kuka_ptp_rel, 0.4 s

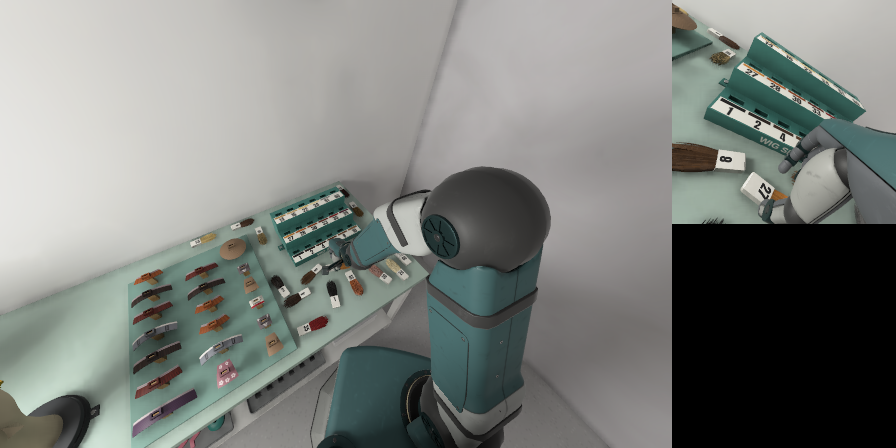R joints -38 20 137 -15 12, 399 289 41, -6 11 -99, 88 48 0, 22, tips 15 21 124, 15 73 125, 6 43 74. Torso joints 478. Base. Head 13 50. Camera 15 191 715, 63 15 -77, 23 -97 0

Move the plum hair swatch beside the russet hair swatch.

PTP_REL {A1 0.23, A2 -0.39, A3 -1.00, A4 1.40, A5 -0.18}
SET_index({index_x 0.1, index_y 1.2, index_z 0.0})
